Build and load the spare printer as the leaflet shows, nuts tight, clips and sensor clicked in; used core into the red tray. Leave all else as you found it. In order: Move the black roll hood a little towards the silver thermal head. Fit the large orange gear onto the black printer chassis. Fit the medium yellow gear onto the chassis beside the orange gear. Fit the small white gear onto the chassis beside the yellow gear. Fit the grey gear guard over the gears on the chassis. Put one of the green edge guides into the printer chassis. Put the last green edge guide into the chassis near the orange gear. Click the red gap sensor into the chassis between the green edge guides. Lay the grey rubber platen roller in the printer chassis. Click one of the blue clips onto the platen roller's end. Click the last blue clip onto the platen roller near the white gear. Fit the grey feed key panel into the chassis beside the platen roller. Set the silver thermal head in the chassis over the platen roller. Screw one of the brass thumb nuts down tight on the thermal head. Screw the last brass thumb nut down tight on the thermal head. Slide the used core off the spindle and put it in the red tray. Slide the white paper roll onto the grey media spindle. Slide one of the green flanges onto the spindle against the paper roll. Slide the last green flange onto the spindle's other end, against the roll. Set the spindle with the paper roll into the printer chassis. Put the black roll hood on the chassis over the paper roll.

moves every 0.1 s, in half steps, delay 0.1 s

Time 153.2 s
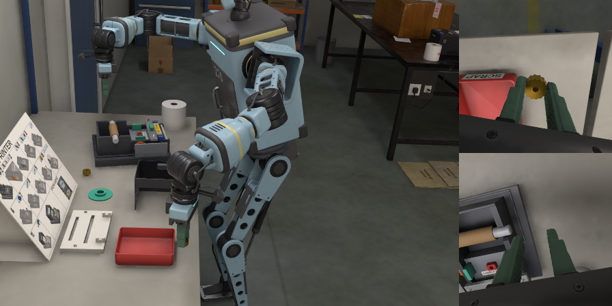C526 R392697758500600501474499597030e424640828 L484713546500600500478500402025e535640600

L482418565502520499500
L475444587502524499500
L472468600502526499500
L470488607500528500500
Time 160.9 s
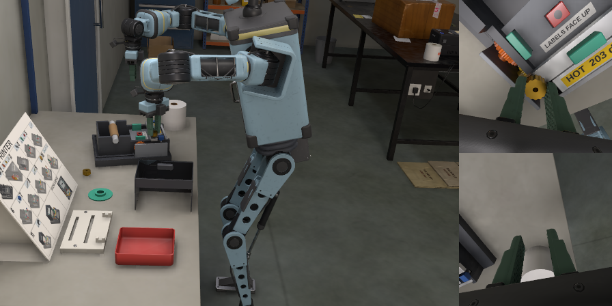C526 R412697806500600501500499600030e461640865 L444717716500600500570500571025e467631650

L498504501499618498500e497498505
L500504500500620500500
L500504500500620500500e500496503
L500504500502618499500
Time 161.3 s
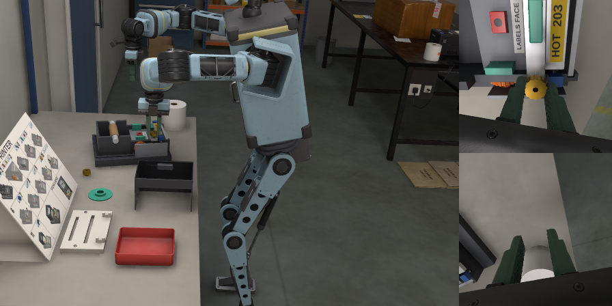C526 R412696806500600500500500600030e461640865 L444717716500600500600500491025e466631650

L500504500502620499500e498498501
L500504500500620500500
L500504500500618500500
L500504500500618500500e500498503
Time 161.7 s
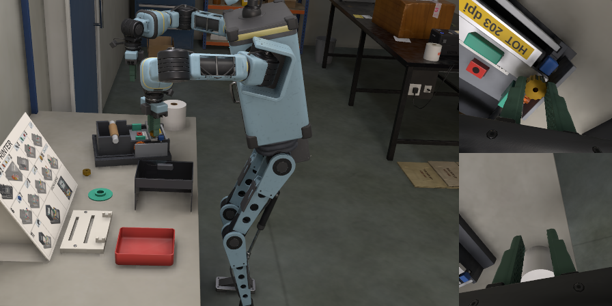C526 R412697806500600501500499600030e461640865 L444717716500600500557500417025e466630650

L500504500500618500500
L500504500500618500500
L500504500502618499500e498498501
L502504499500620497500
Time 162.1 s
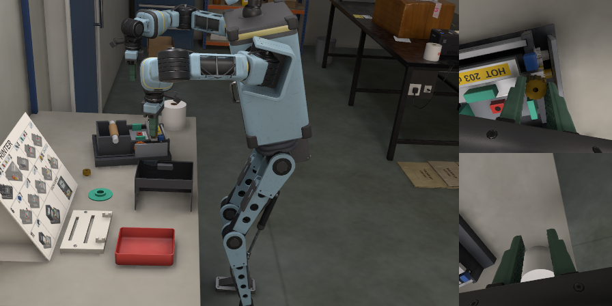C526 R412697806500600501500499600030e461640865 L444717716499600500473500404025e466630650

L502504499500612500500
L502504499500570500500
hold
hold
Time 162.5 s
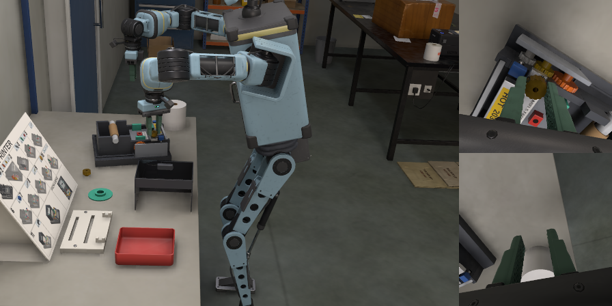C526 R412697806500600501500499600030e461640865 L444717717500600500415500447025e466630650

hold
L502504499500500500511
hold
hold
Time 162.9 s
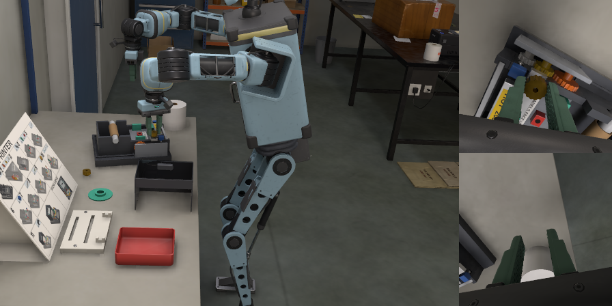C526 R412697806500600501500499600030e461640865 L444717716500600500414500449035e466630650

hold
L498498501500474500500e500494503
L498500501500428500500
L498500501500394500500e500498503
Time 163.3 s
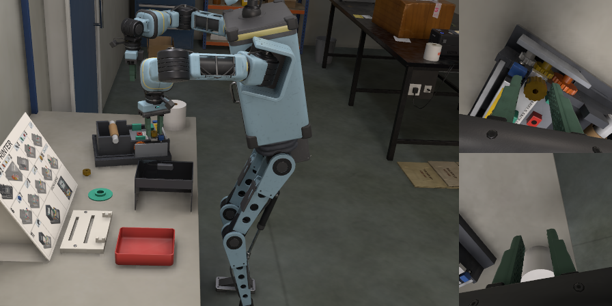C526 R412697806500600501500499600030e461640865 L444717716500600500423500436036e466630651

L500502500500382500500
L500500500500382500500
L502502499500382500500e498502501
L500500500500382500500
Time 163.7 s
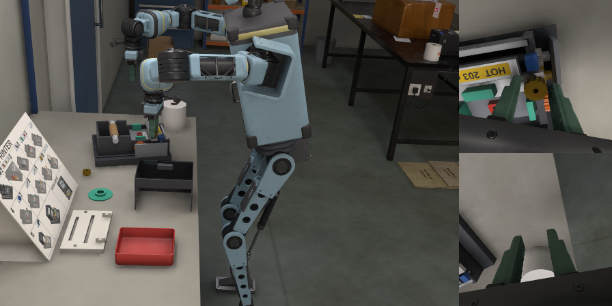C526 R412697806500600501500499600030e461640865 L444717716500600500498500400036e466630650

L498498501500382500500
L500498500500382500500e500500503
L502502499497382500500
L500500500497384500500
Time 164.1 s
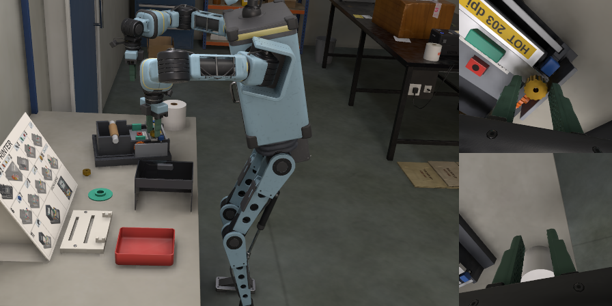C526 R412697806500600501500499600030e461640865 L444717716500600500576500435036e466630650

L500502500500382500500e500502500
L499500498501382502500
L500500500500382500500
L500500500500382500500e498500501
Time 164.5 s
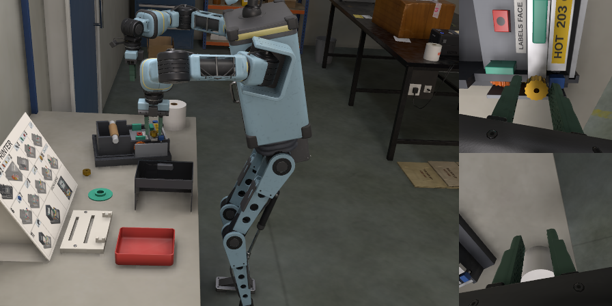C526 R412697806500600501500499600030e461640865 L444717716500600500596500528036e466631650

L500500500498382501500
L500500500500382500500
L500500500500382500500e502502499
L499500498500382500500
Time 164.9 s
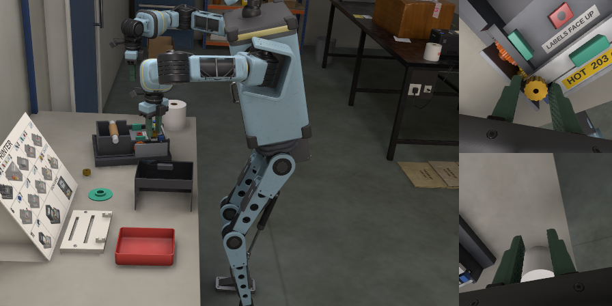C526 R412697806500600501500499600030e461640865 L444717716500600500549500587036e466632650

L500500500500384500500e500500500
L502502499500384500500
L501500502498382501500
L500498500498382501500e500500500
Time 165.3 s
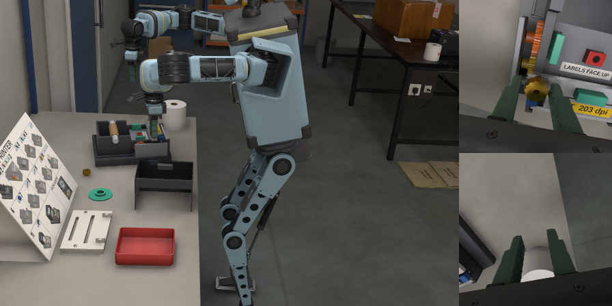C526 R412697806500600501500499600030e461640865 L444717716500600500454500589036e466632649

L500500500500382500500
L500500500500382500500e502500499
L502502499500382500500
L500500500498408501500
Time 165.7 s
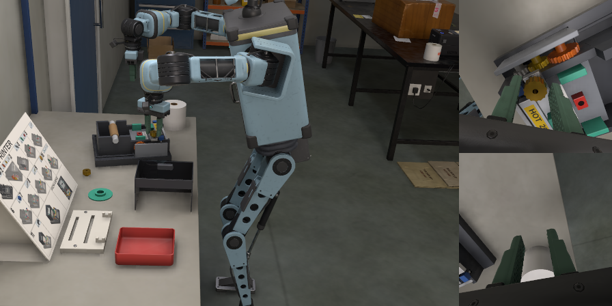C526 R412697806500600501500499600030e461640865 L444717716500600500405500532036e467632649

L501502502500456500500
hold
L500500500
L500500500500500500500
hold
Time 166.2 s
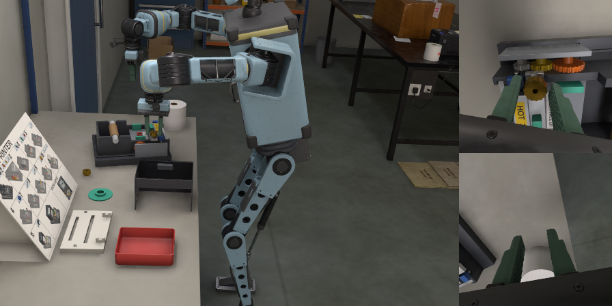C526 R412697806500600501500499600030e461640865 L444717716500600500400500502035e467633649

L500500500
L500500500500500500464
hold
hold
hold
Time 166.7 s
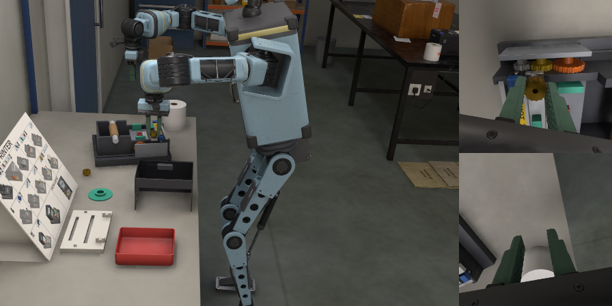C526 R412697806500600501500499600030e461640865 L444717716500600500400500502025e467633649

L500500500500526500500e500492503
L500500500500574500500
L500500500500606500500
L500500500500616500500e498496501
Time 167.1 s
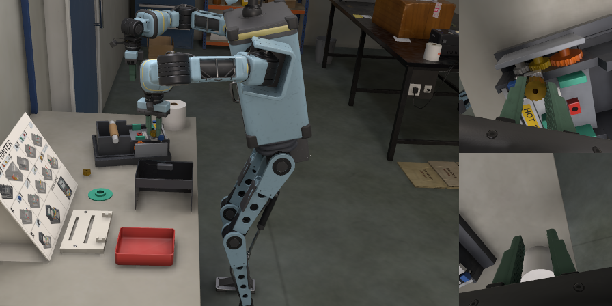C526 R412697806500600501500499600030e461640865 L444717716500600500411500546025e467633649

L500500500500618500500
L500500500502618499500e498494501
L499500498502618499500
L499500498500618500500
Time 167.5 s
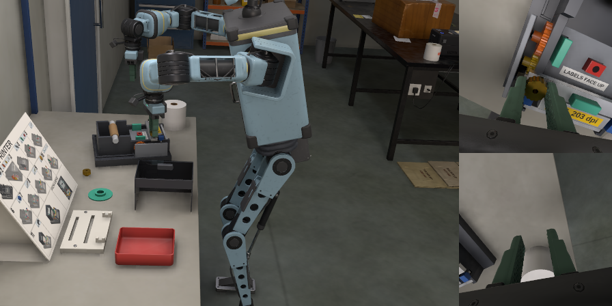C526 R412697806500600501500499600030e461640865 L444717716500600500468500595025e466632650

L499500498500618500500e500496503
L499500498500618500500
L499500498500618500500e500494503
L499500498500618500500
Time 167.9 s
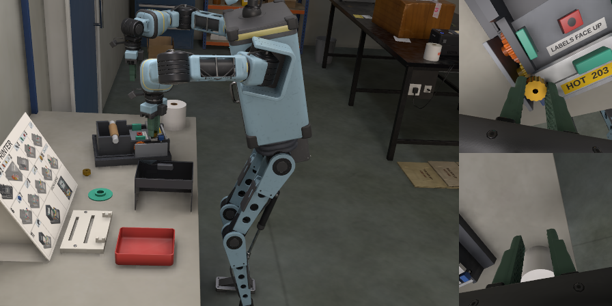C526 R412697806500600500500500600030e461640865 L444717717500600500553500585025e466631650

L499500498500618500500
L499500498502618499500e500496503
L499500498500618497500
L499500498500618500500
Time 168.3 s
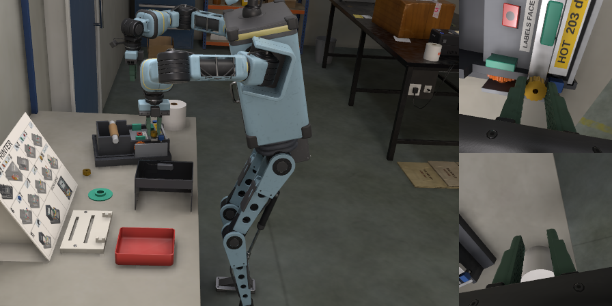C526 R412697806500600501500499600030e461640865 L444717717500600500599500513025e466631650

L499500498500618500500e498496501
L499500498500618500500
L499500498500618500500
L499500498500616500500e500496503
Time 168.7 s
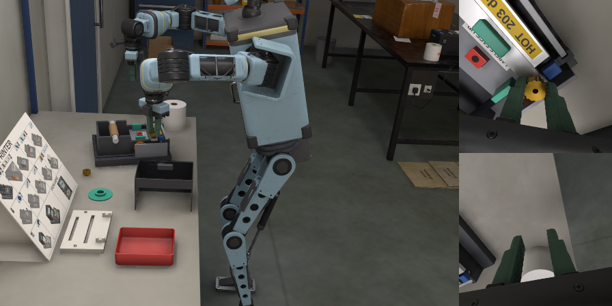C526 R412697806500600501500499600030e461640865 L444717717500600500565500424025e466631650

L499500498500616500500
L499500498500618500500e500494503
L499500498500618500500
L499500498500618500500
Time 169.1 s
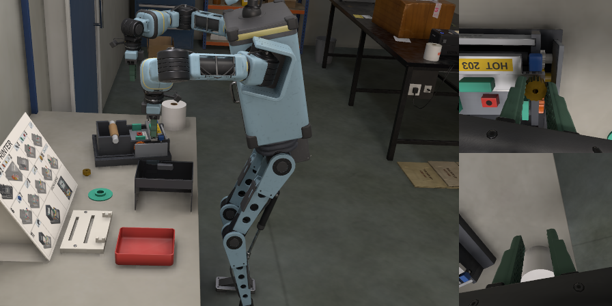C526 R412697806500600501500499600030e461640865 L444717716500600500494500400025e466630651

L499500498500618500500e500496503
L499500498500618500500
L500500500500592500500
L500500500500546500500
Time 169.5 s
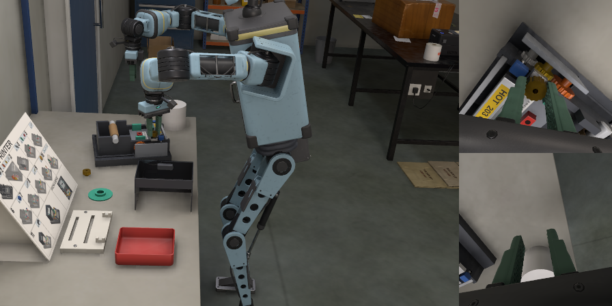C526 R412697806500600500500500600030e461640865 L444718716499600500421499439025e466629651

hold
hold
L500500500500500500511
hold
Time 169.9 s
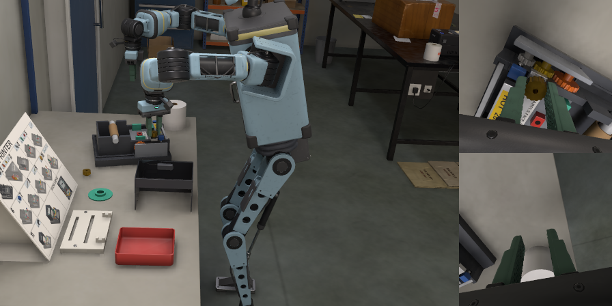C526 R412697806500600501500499600030e461640865 L444718716499600500414499449025e466630651

hold
hold
L500500500500492500500
L500500500500450500500e498496501
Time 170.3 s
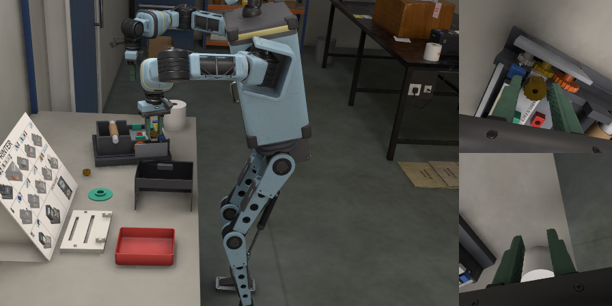C526 R412697806500600501500499600030e461640865 L444718716499600500414499448036e466630651

L500500500500406500500
L500500500500386500500e500500500
L500498500500384500500
L500500500500382500500e500500503
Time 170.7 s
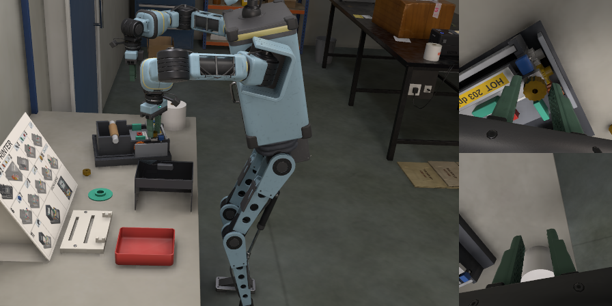C526 R412697806500600500500500600030e461640865 L444717716500600500466500406036e466630651

L500502500500382500500
L498500501500382500500
L500500500500382500500e498502501
L500500500498382501500
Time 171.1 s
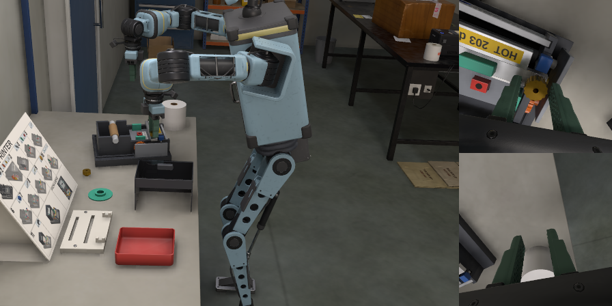C526 R412697806500600501500499600030e461640865 L444718717500600500551500414036e466631650

L500500500498382501500
L500500500500382500500e502500499
L499500498500382500500
L499500498500382500500
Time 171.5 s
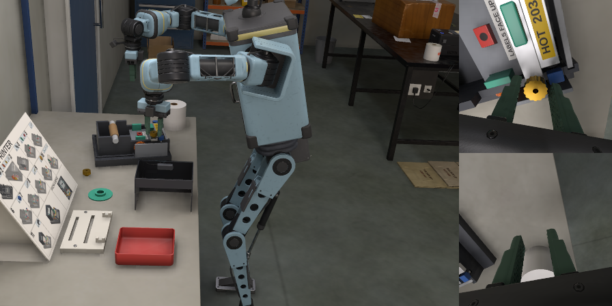C526 R412696806500600500500500600030e461640865 L444717716500600500600500496036e466631650

L500502500500382500500e500502500
L500500500500384500500
L500498500500384500500e500498500
L502500499500382500500
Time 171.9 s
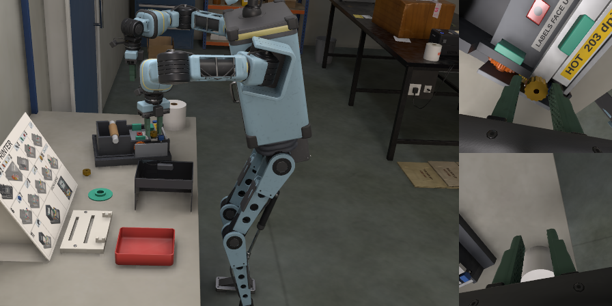C526 R412697806500600501500499600030e461640865 L444718716500600500575500566036e466631650

L500500500498382501500
L500500500498382501500e500500500
L500500500500382500500
L500500500500382500500e502500499
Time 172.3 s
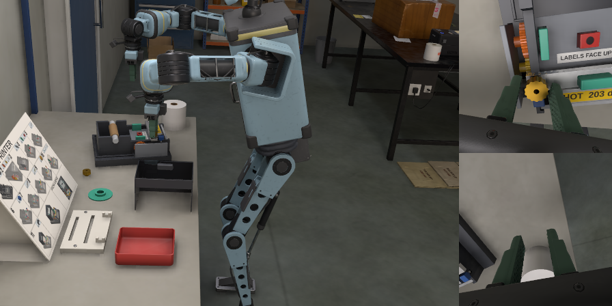C526 R412697806500600500500500600030e461640865 L444717716500600500486500599036e466632650

L500500500500382500500
L501500502500382500500
L502502499500382500500e500502497
L500500500498382501500
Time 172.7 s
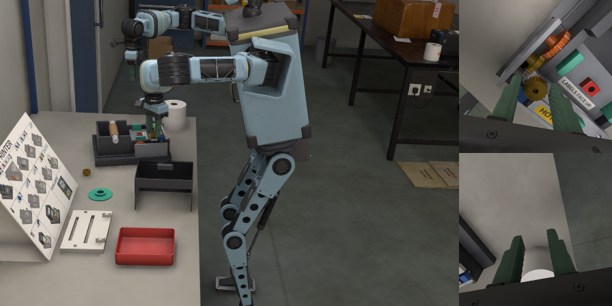C526 R412697806500600501500499600030e461640865 L444718716500600500421500561036e467633649

L500498500498390501500
L501500502500432500500
L500500500500476500500
hold
